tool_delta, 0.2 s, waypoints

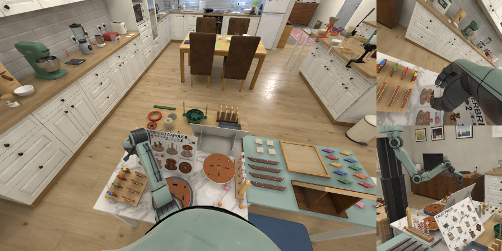R -308 737 462, 9 99 4, -83 5 56, 38, tips 20 26 149, 30 82 150, 8 84 150, -14 49 80. Base. Head 17 47. Camera 980, 0 73 68, 100 0 0

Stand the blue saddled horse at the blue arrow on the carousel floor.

R530505510499497469488t500507500i500496500m500495500r500500501
